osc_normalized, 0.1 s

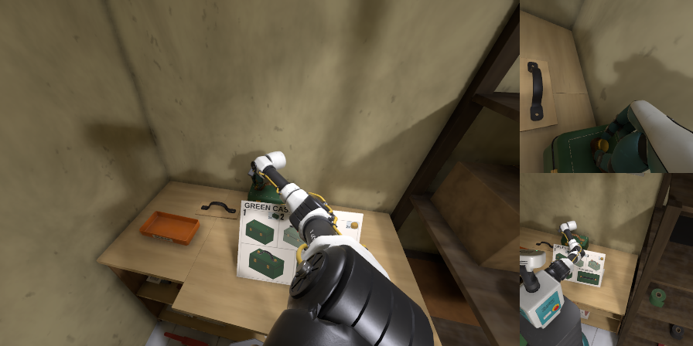R 475 -660 946, 1 0 -100, 94 -33 1, 6, tips 15 32 124, 15 61 126, 6 45 63, -10 42 56, -22 42 51. Base. Head -54 37. Camera 42 -79 1568, 46 -65 -60, -81 -58 0

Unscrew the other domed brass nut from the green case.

[0.000, 0.000, 0.000, 0.006, 0.004, -0.092, 0.86, -0.003, -0.022, 0.003, -0.003, 0.026, 0.003, 0.000, -0.008, 0.007, 0.000, -0.008, 0.008, -0.002, -0.008, 0.008, 0.000, 0.000, 0.000, 0.000, 0.000]
